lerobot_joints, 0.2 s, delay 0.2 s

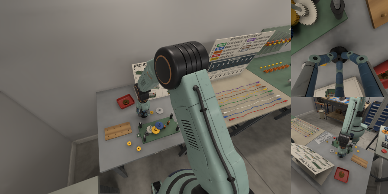R joints -16 40 103 -3 33 -20, 478 138 34, -1 -1 -100, 79 62 -1, 15, tips 0 -16 146, 12 7 146, -14 8 146. Torso joints 316. Base. Camera 45 197 715, 65 -11 -76, -17 -99 0
{"j1.pos": -15.9, "j2.pos": 39.9, "j3.pos": 102.9, "j4.pos": -2.8, "j5.pos": 33.3, "j6.pos": -19.9, "grip.pos": 10, "thumb_x.pos": 0.0, "thumb_y.pos": -15.8, "thumb_z.pos": 145.9, "index_x.pos": 11.9, "index_y.pos": 6.9, "index_z.pos": 146.0, "middle_x.pos": -14.0, "middle_y.pos": 8.1, "middle_z.pos": 145.8, "t1.pos": 315.5, "forward.pos": 0.0, "left.pos": 0.0, "turn_left.pos": 0.0}

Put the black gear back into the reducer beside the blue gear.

{"j1.pos": -15.9, "j2.pos": 39.5, "j3.pos": 102.9, "j4.pos": -2.8, "j5.pos": 33.7, "j6.pos": -19.9, "grip.pos": 0, "thumb_x.pos": 0.0, "thumb_y.pos": -4.1, "thumb_z.pos": 140.0, "index_x.pos": -2.3, "index_y.pos": -1.5, "index_z.pos": 137.3, "middle_x.pos": 0.6, "middle_y.pos": -0.6, "middle_z.pos": 137.2, "t1.pos": 315.5, "forward.pos": -0.2, "left.pos": 0.0, "turn_left.pos": 0.0}
